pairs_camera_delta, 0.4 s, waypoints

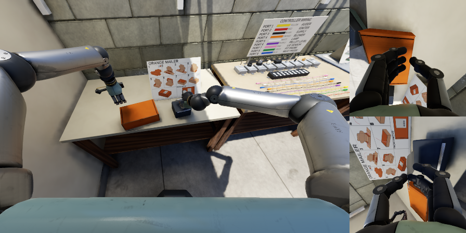R 55 -114 741, -22 -22 95, 18 95 26, 0, tips 0 -8 143, 23 20 146, 0 7 143, -23 20 147. L -352 -107 762, -3 52 85, -37 -80 47, 6, tips 0 13 144, 23 -11 146, 0 -11 147, -23 -10 146. Base. Head 0 52. Camera 1495, 0 -62 -79

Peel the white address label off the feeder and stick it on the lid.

R: position x=-85 y=+3 z=-9 rotation rx=-0.5 ry=-0.5 rz=-1.2 thumb thumb_x=+0 thumb_y=+6 thumb_z=-2 index index_x=+0 index_y=+0 index_z=+0 middle middle_x=+0 middle_y=-3 middle_z=-1 ring ring_x=+0 ring_y=+0 ring_z=+0 | L: position x=-1 y=+0 z=+0 grip=-1 thumb thumb_x=+0 thumb_y=+0 thumb_z=+0 index index_x=+0 index_y=+0 index_z=+0 middle middle_x=+0 middle_y=+0 middle_z=-1 ring ring_x=+0 ring_y=+0 ring_z=+0 | base forward=+0 left=+0 turn_left=+0.0
